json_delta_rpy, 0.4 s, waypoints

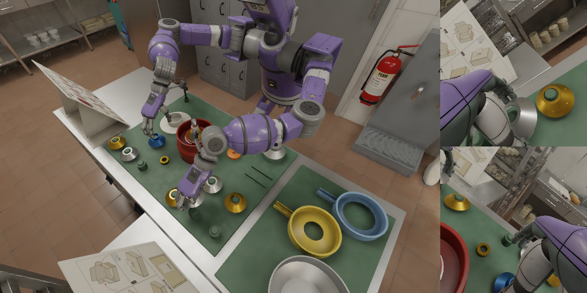R 615 -155 998, 1 2 -100, 100 10 1, 86, tips 15 -4 124, 24 97 126, 6 97 125, -10 40 66. L 725 134 946, 1 0 -100, -100 -2 -1, 72, tips 15 -3 124, 24 -90 125, 6 -90 125, -10 -40 63. Base. Camera 892 434 1585, -46 -44 -77, -66 75 -4

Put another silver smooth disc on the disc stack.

{"right": {"position": {"x": 85.5, "y": -116.4, "z": -35.5}, "rotation": {"roll": -0.9, "pitch": -0.2, "yaw": -19.5}, "index": {"index_x": 0.0, "index_y": -0.1, "index_z": 0.0}, "middle": {"middle_x": 0.0, "middle_y": -0.1, "middle_z": 0.1}, "ring": {"ring_x": 0.0, "ring_y": 0.0, "ring_z": 0.1}}, "left": {"position": {"x": -96.2, "y": -88.0, "z": 73.9}, "rotation": {"roll": 0.1, "pitch": 0.4, "yaw": -13.1}, "grip": 0.60, "thumb": {"thumb_x": -0.1, "thumb_y": -2.6, "thumb_z": 0.1}, "index": {"index_x": 0.0, "index_y": 0.9, "index_z": 0.1}, "middle": {"middle_x": 0.0, "middle_y": 2.3, "middle_z": -0.1}, "ring": {"ring_x": 0.0, "ring_y": 0.0, "ring_z": -0.1}}, "base": {"forward": -0.1, "left": 0.0, "turn_left": 0.0}}
